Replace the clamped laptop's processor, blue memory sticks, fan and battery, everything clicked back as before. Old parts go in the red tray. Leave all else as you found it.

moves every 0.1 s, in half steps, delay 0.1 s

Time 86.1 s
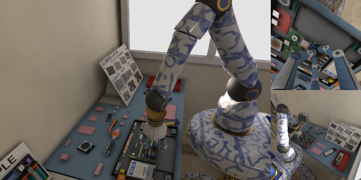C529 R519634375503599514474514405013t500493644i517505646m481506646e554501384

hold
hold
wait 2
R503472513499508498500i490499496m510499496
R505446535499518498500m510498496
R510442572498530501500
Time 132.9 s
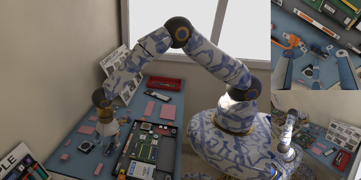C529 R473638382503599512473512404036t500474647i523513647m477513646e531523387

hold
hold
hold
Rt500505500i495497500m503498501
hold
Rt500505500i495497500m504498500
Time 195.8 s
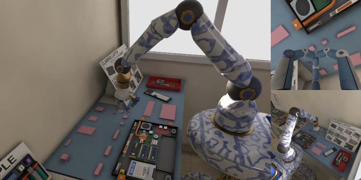C529 R487627425500600504403501475006t500488632i510505632m491505632e544511404

R546502405
R546504408496500498500
R544506409
R543512413497500500500
R540520420497500500500
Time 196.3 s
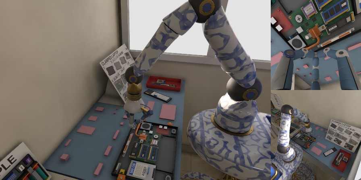C529 R501629398500600502403501475006t500488632i510505632m491505632e552503391

R533532434496500501500
R525540451
R512528474
hold
hold
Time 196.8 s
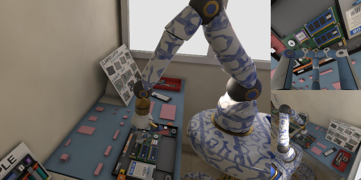C529 R506636387500600501403500475006t500488632i510505632m491505632e550504387

hold
R497504503
R497508503
R497510503
R498508501
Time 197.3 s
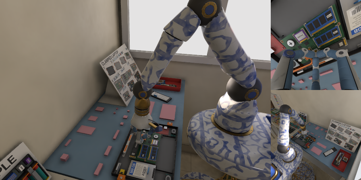C529 R506637387500600500403500475006t500488632i510505632m491505632e549505387

hold
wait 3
R503500500i490494491m509495493
R503502500
R500506500
R500508500t500505497i491495493m507495495
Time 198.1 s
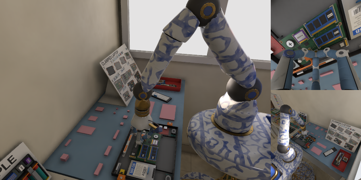C529 R506638387500600500403500475006t500489632i510505632m491505632e548505387

R500510500t500506496i490494492m508495494
Rm509495494
hold
hold
Rt500512492i484490485m516491487
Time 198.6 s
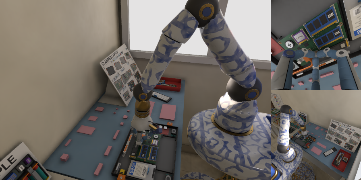C529 R506639387500600500403500475006t500488631i510505632m490505632e548506387

Rt500518486i476486475m524487476
R498508501t500519484i475485472m525486473
Ri474485472
R500510500m525486474
R500510500
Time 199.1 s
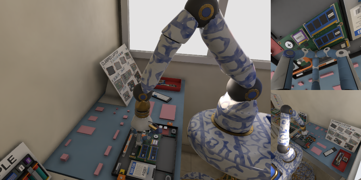C529 R506639387500600500403500475006t500489631i511505632m490505632e547506387

hold
hold
hold
R500504500
hold
